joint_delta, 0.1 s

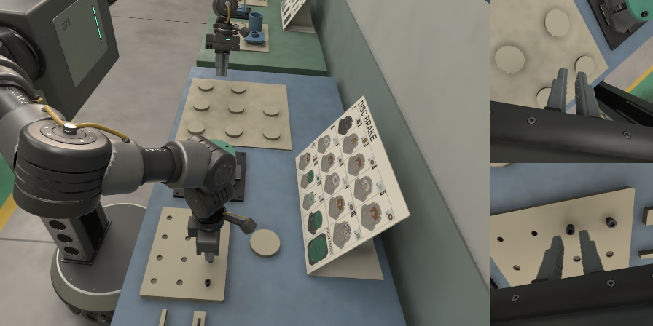R joints 102 46 -125 100 -62 4 -42, 509 -374 65, 0 0 -100, 9 -100 0, 22. L joints 104 54 -104 123 -58 13 119, 451 228 186, 2 -44 -90, -69 -66 31, 12. Torso joints 786. Base. Camera 583 -790 769, -2 72 -70, 99 9 6

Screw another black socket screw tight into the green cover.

R490496500494507495499500 L500499500499500500500500
